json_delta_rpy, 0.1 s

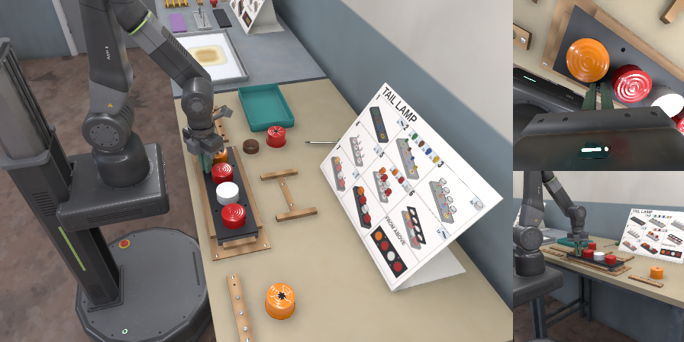R 294 -111 48, 0 0 -100, 57 -82 0, 8. Base. Camera 236 -892 760, 18 70 -69, 97 -25 0

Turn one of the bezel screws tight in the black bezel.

{"arm": {"rotation": {"roll": 0.0, "pitch": -0.1, "yaw": -12.0}, "grip": 0.00}}
